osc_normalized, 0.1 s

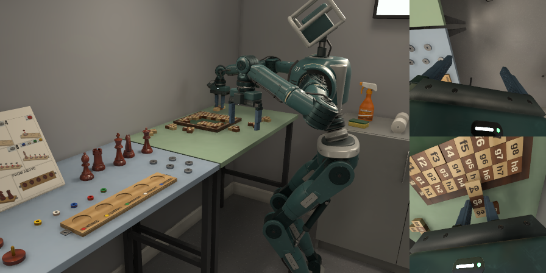R 579 -382 870, 0 -1 -100, 96 -30 0, 28. L 266 439 1013, 0 1 -100, -86 50 0, 110. Base. Camera 23 1690 1373, 28 -91 -31, -95 -30 2

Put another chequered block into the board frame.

[0.024, 0.085, -0.001, -0.002, 0.000, 0.279, 0.68, 0.000, 0.000, 0.000, 0.000, 0.000, 0.000, -1.00, 0.000, 0.000, 0.000]
